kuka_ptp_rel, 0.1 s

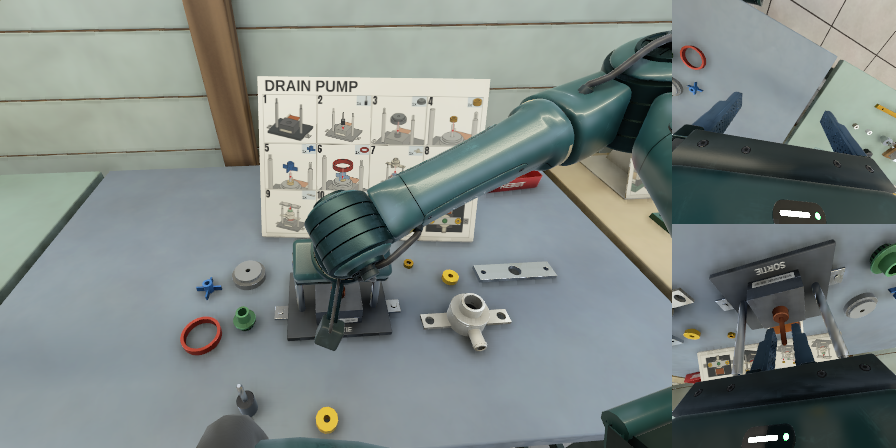R joints 102 32 -110 130 -119 83 -66, 408 -109 885, 48 -10 -87, 20 98 0, 22. L joints 105 71 -86 108 101 -106 39, 402 348 1014, 0 0 -100, 0 100 0, 110. Torso joints 329. Base. Head -16 42. Camera 110 -23 1264, 72 -20 -67, -27 -96 0

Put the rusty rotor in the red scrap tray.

R: PTP_REL {A1 -0.12, A2 -0.03, A3 -0.10, A4 -0.06, A5 -0.17, A6 -0.06, A7 0.04}
